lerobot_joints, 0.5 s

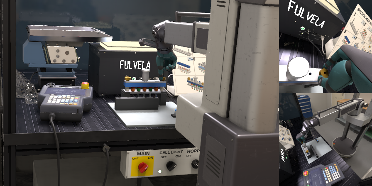R joints -3 86 225 -24 -57 41, 856 -5 127, 0 -1 -100, 87 -50 0, 4, tips 16 31 122, 16 65 123, 7 35 80, -8 31 74, -18 32 64. Torso joints 673. Base. Camera -930 640 509, 93 -29 -23, -28 -96 6
{"j1.pos": -3.1, "j2.pos": 86.4, "j3.pos": 225.4, "j4.pos": -23.6, "j5.pos": -56.7, "j6.pos": 40.9, "grip.pos": 5, "thumb_x.pos": 15.6, "thumb_y.pos": 30.7, "thumb_z.pos": 121.6, "index_x.pos": 16.3, "index_y.pos": 65.0, "index_z.pos": 122.7, "middle_x.pos": 6.7, "middle_y.pos": 35.4, "middle_z.pos": 80.5, "ring_x.pos": -8.0, "ring_y.pos": 30.7, "ring_z.pos": 74.0, "little_x.pos": -17.5, "little_y.pos": 31.6, "little_z.pos": 64.3, "t1.pos": 672.8, "forward.pos": 0.0, "left.pos": 0.0, "turn_left.pos": 0.0}

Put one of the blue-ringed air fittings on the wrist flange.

{"j1.pos": -3.1, "j2.pos": 86.3, "j3.pos": 224.9, "j4.pos": -23.8, "j5.pos": -56.8, "j6.pos": 41.1, "grip.pos": 12, "thumb_x.pos": 15.4, "thumb_y.pos": 26.2, "thumb_z.pos": 121.7, "index_x.pos": 15.2, "index_y.pos": 69.4, "index_z.pos": 123.0, "middle_x.pos": 6.7, "middle_y.pos": 36.4, "middle_z.pos": 86.5, "ring_x.pos": -9.0, "ring_y.pos": 31.7, "ring_z.pos": 78.0, "little_x.pos": -17.5, "little_y.pos": 32.6, "little_z.pos": 70.3, "t1.pos": 672.7, "forward.pos": 0.0, "left.pos": 0.0, "turn_left.pos": 0.0}
